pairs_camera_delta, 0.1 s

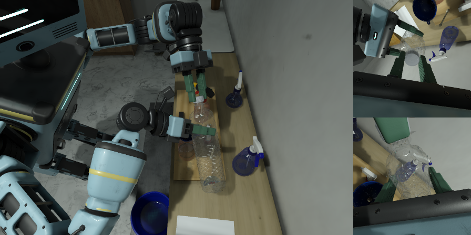R 79 35 532, 91 15 38, 38 9 -92, 67. L 59 -60 515, 18 97 17, 80 -24 55, 30. Base. Camera 720, -5 -58 -81

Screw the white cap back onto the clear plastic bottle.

R: position x=+0 y=-1 z=+0 rotation rx=-0.2 ry=+0.0 rz=-0.2 grip=-4 | L: position x=-1 y=+0 z=+0 rotation rx=+0.1 ry=-0.3 rz=+0.2 grip=-30 | base forward=+0 left=+0 turn_left=+0.0
